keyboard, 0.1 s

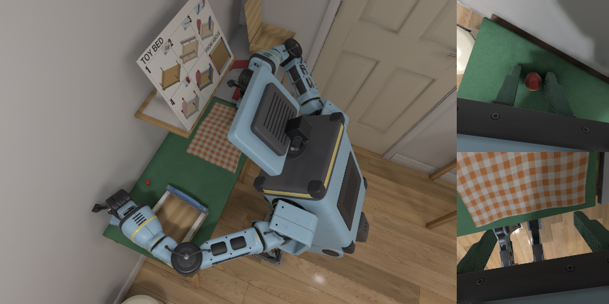R 131 998 778, 0 100 0, 40 0 92, 110. L -360 1169 353, -21 98 3, 15 0 99, 34. Base. Camera 1965, 5 86 50, 100 -6 0

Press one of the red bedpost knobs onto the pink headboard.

L> x32
